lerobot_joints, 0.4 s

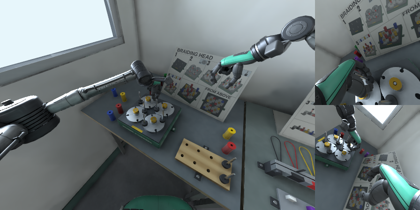R joints 91 68 -67 100 99 -70 -14, 537 -259 220, -1 0 -100, 70 71 -1, 37, tips 15 21 124, 24 73 125, 6 73 125, -10 40 66, -21 39 59. L joints 81 29 -74 92 49 -69 44, 597 20 91, 0 0 -100, -95 32 0, 19, tips 15 -30 124, 24 -64 125, 6 -65 124, -10 -43 56, -22 -41 51. Torso joints 217. Base. Head 1 36. Camera 155 1 469, 71 1 -71, 2 -100 0
{"right_j1.pos": 90.9, "right_j2.pos": 67.8, "right_j3.pos": -66.8, "right_j4.pos": 99.8, "right_j5.pos": 98.5, "right_j6.pos": -70.4, "right_j7.pos": -14.3, "right_grip.pos": 39, "right_thumb_x.pos": 15.3, "right_thumb_y.pos": 20.8, "right_thumb_z.pos": 123.9, "right_index_x.pos": 23.6, "right_index_y.pos": 72.8, "right_index_z.pos": 125.1, "right_middle_x.pos": 6.3, "right_middle_y.pos": 73.1, "right_middle_z.pos": 125.1, "right_ring_x.pos": -9.8, "right_ring_y.pos": 40.3, "right_ring_z.pos": 65.8, "right_little_x.pos": -21.5, "right_little_y.pos": 39.1, "right_little_z.pos": 59.4, "left_j1.pos": 80.6, "left_j2.pos": 28.5, "left_j3.pos": -74.2, "left_j4.pos": 91.5, "left_j5.pos": 49.1, "left_j6.pos": -69.5, "left_j7.pos": 44.2, "left_grip.pos": 20, "left_thumb_x.pos": 15.1, "left_thumb_y.pos": -30.2, "left_thumb_z.pos": 123.9, "left_index_x.pos": 24.4, "left_index_y.pos": -64.4, "left_index_z.pos": 125.4, "left_middle_x.pos": 6.2, "left_middle_y.pos": -64.7, "left_middle_z.pos": 124.2, "left_ring_x.pos": -9.7, "left_ring_y.pos": -42.7, "left_ring_z.pos": 55.7, "left_little_x.pos": -21.9, "left_little_y.pos": -41.5, "left_little_z.pos": 50.7, "t1.pos": 217.1, "forward.pos": 0.0, "left.pos": 0.0, "turn_left.pos": 0.0, "pan.pos": 1.0, "tilt.pos": 36.0}

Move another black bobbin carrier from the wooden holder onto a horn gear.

{"right_j1.pos": 90.9, "right_j2.pos": 67.9, "right_j3.pos": -66.8, "right_j4.pos": 99.8, "right_j5.pos": 98.5, "right_j6.pos": -70.4, "right_j7.pos": -14.3, "right_grip.pos": 39, "right_thumb_x.pos": 15.4, "right_thumb_y.pos": 20.6, "right_thumb_z.pos": 124.0, "right_index_x.pos": 23.6, "right_index_y.pos": 72.8, "right_index_z.pos": 125.0, "right_middle_x.pos": 6.3, "right_middle_y.pos": 73.1, "right_middle_z.pos": 125.0, "right_ring_x.pos": -9.9, "right_ring_y.pos": 40.4, "right_ring_z.pos": 65.5, "right_little_x.pos": -21.2, "right_little_y.pos": 39.3, "right_little_z.pos": 59.2, "left_j1.pos": 79.4, "left_j2.pos": 28.6, "left_j3.pos": -74.7, "left_j4.pos": 91.3, "left_j5.pos": 48.0, "left_j6.pos": -68.3, "left_j7.pos": 44.5, "left_grip.pos": 5, "left_thumb_x.pos": 17.7, "left_thumb_y.pos": -48.6, "left_thumb_z.pos": 117.9, "left_index_x.pos": 22.1, "left_index_y.pos": -52.2, "left_index_z.pos": 121.3, "left_middle_x.pos": 6.2, "left_middle_y.pos": -58.4, "left_middle_z.pos": 121.9, "left_ring_x.pos": -9.9, "left_ring_y.pos": -42.1, "left_ring_z.pos": 55.9, "left_little_x.pos": -21.6, "left_little_y.pos": -41.5, "left_little_z.pos": 50.7, "t1.pos": 217.1, "forward.pos": 0.0, "left.pos": 0.1, "turn_left.pos": 0.0, "pan.pos": 1.1, "tilt.pos": 36.0}
